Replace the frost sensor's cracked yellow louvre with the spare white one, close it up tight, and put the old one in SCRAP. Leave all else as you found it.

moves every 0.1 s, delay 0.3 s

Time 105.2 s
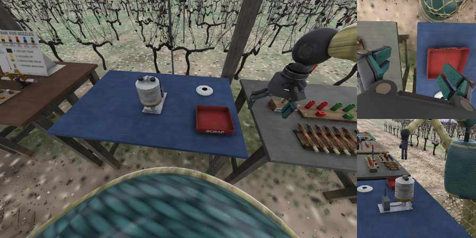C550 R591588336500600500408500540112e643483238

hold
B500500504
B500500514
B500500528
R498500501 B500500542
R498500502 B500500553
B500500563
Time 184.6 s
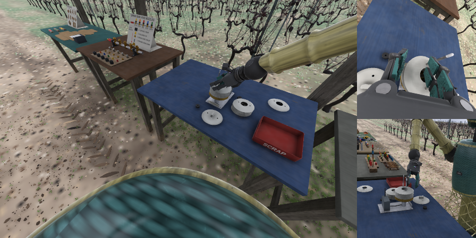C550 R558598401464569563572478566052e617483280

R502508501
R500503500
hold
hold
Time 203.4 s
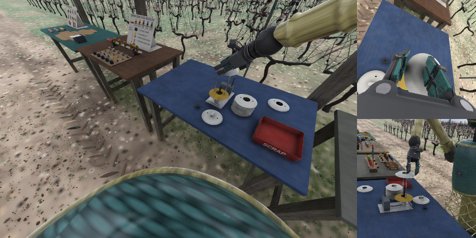C550 R559575401464569563572478566043e612473268

R544503476500503500500
R544508476500504500500
R541517479500505499500
R535528482499505499500
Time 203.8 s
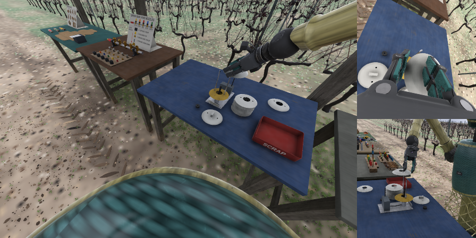C550 R572575395466569564574477563043e619472260

R525539487499505499500
R516545492500505500500
R507547496500504500500
R503544498500503500500
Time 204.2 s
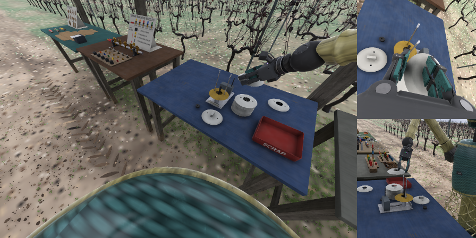C550 R589582385470569566578477559043e628475251

R500534499
R499523500500501500500
R499513500
R499507500
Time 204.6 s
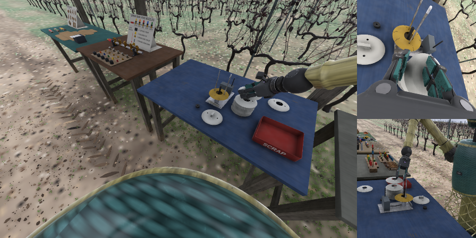C550 R594602383474569568581478554043e635483257

R500502500
hold
hold
hold
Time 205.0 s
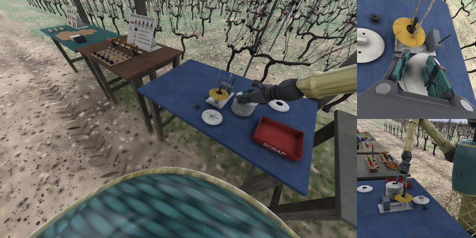C550 R594609383475569568582478553043e637487261

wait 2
R500500500500500500510
R500500500500500499509
hold
R499500500500500500500
R499499500
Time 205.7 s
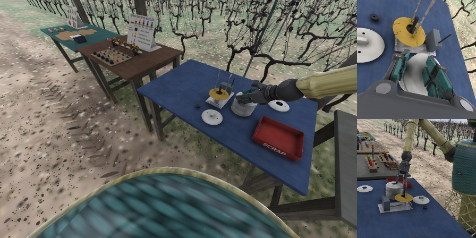C550 R594609383474569568582478553045e637488261

R498491499
R495482498
R488482500500499500497
R480490504500497500500
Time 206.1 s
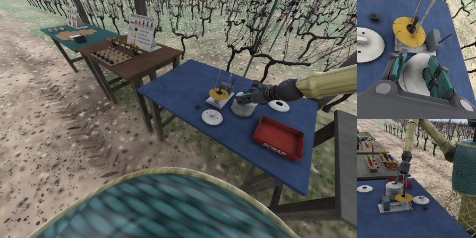C550 R594609383475569568582477553052e637487261

R468497510500495500500
R455500514500493500500
R448502516500492500500
R448506516500491500500
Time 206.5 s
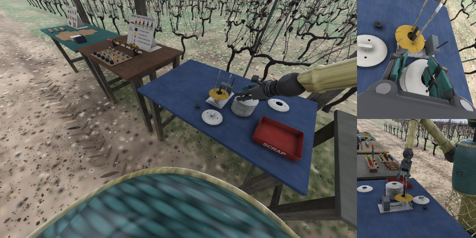C550 R589603383473569568581477555049e633483261

R457508520500493500500
R469509526
R479511525
R487514519500499501500
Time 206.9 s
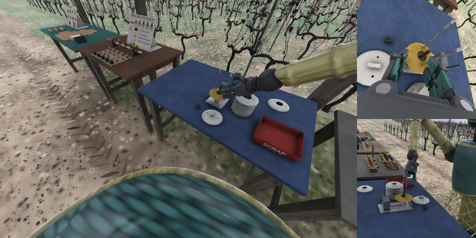C550 R569604390466569564574477564049e626484272

R495513510
R500510504501500500500
hold
R499501499
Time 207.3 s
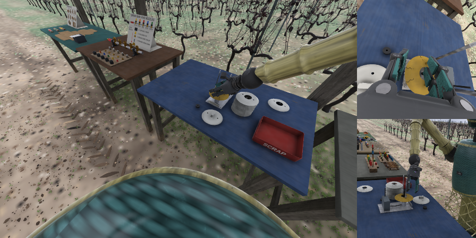C550 R559609400464569562572478566049e620489285

hold
hold
hold
R501507501
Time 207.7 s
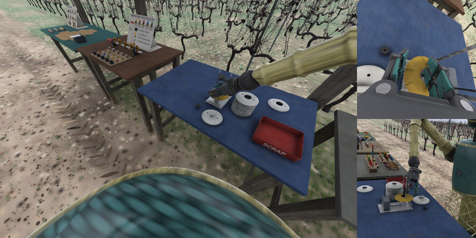C550 R558612401464569563572477566049e621491287

R502513502
R502514503
R501509502
hold
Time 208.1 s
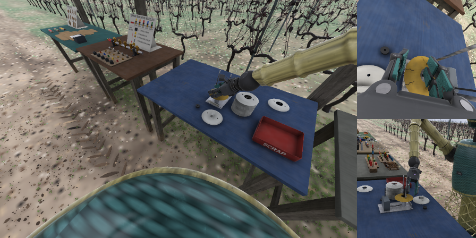C550 R559613401464569563572477566049e621492287

hold
R500500500500500500488
hold
hold
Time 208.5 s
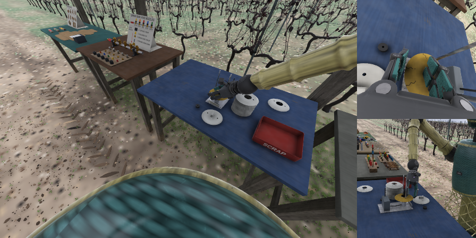C550 R559617402464569563572477566049e623495289

hold
R500499500
R500496500
R500489500
R500478500
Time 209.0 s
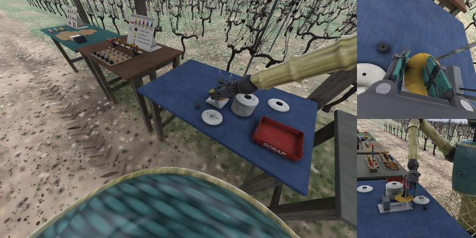C550 R559617402464569563572477566043e623495289

R499467500
R499461500
R499459500
R500459500
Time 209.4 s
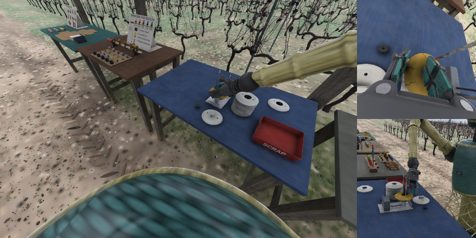C550 R559612401464569563572477566043e622492287

R500460500
R500460500
R499461501
R499466501
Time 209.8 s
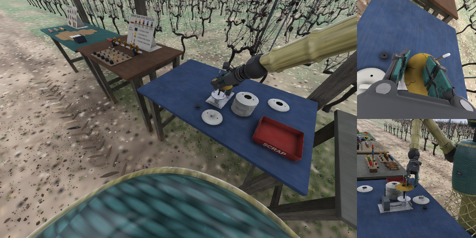C550 R559595401464569563572477566043e616481278

R499473500
R500485500e499495493
Re502500498
hold
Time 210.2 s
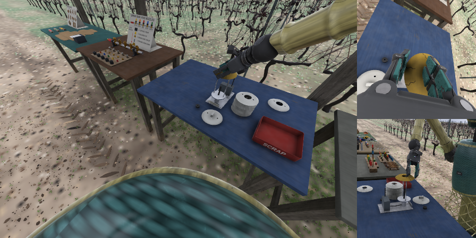C550 R559579402464569563572477566043e610473271

hold
hold
hold
hold
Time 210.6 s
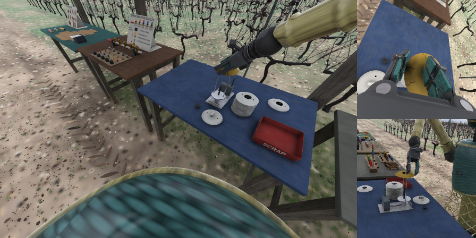C550 R559575402464569563572477566043e609471268

R508500491500499500500
R517499481500498500500
R529499470500498500500
R536500464500497500500
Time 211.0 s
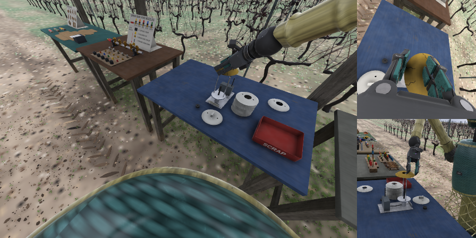C550 R559575401464569563572477566043e609471268

R538501461499496500500
R539501461499497500500
R539503461499497500500e534511457
R538506461500496499500e534514457
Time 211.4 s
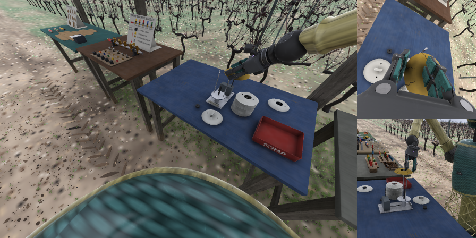C550 R572575388461568562569477569043e621472257

R538509461500496499500e532516458
R538512461499497500500
R537515462499497500500
R536519463499496499500
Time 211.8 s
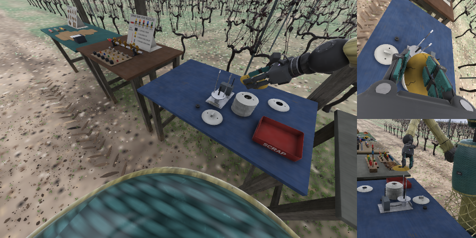C550 R588577371458568560565477572043e636477238

R536522464499496499500
R535525465499496500500e525527464
R534527466499496500500e524530466
R533530467499496499500e521529469
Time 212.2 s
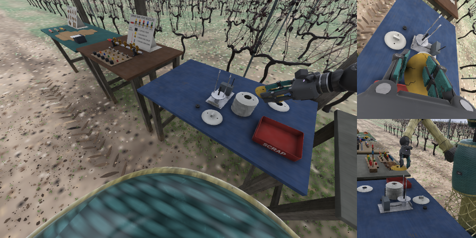C550 R604584355455569557562477575043e648486220

R531533469500497499500e519528472
R529536470500497500500e518529475
R528538471499497500500e517530478
R527538473499497499500e514529481
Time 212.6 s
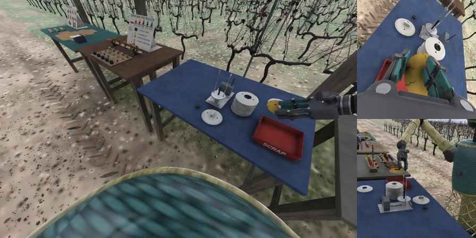C550 R618596340452568555557477579043e659498205

R521533479499497499500e511524486
R514525486e508518492
R508515492499499499500
R504508495
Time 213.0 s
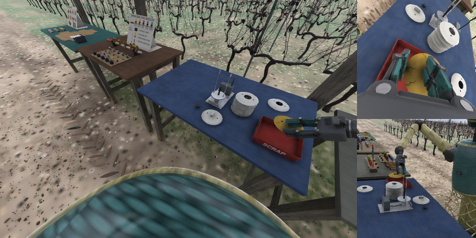C550 R630612328449568553554477581043e666512195

R501503498
hold
hold
hold
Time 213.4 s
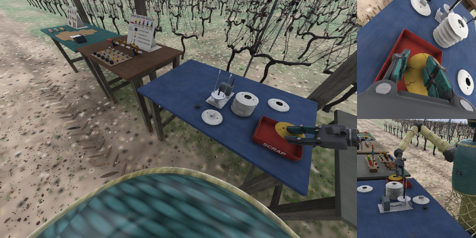C550 R633619325449569551552478582043e669518192

hold
R497510500
R495520500
R495525500
R498522500
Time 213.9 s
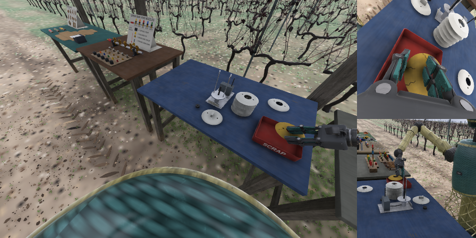C550 R633619325449569551552478582043e669518192

R499516500
R499509500
hold
hold
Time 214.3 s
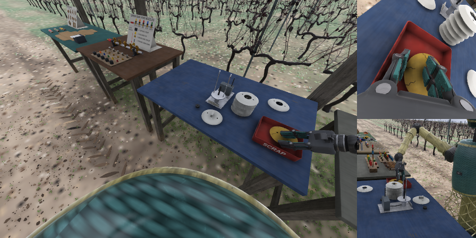C550 R632629325449569551552478582043e671522196

hold
R500500500
hold
hold
R499499500
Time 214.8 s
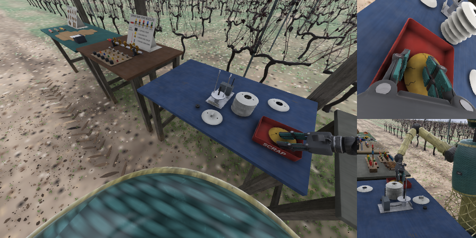C550 R632630325449569551552478582043e672523197

hold
R499499500500500500510
R500500500500500500509
hold
hold
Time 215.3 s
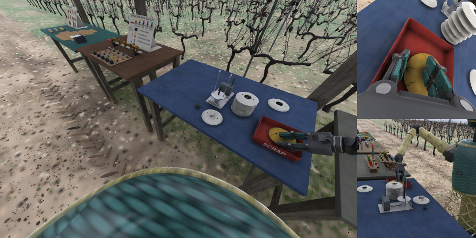C550 R632630325449569551552478582043e672523197

R499498500
R498489498
R497481498e495492490
R500481504500501500500e496492496
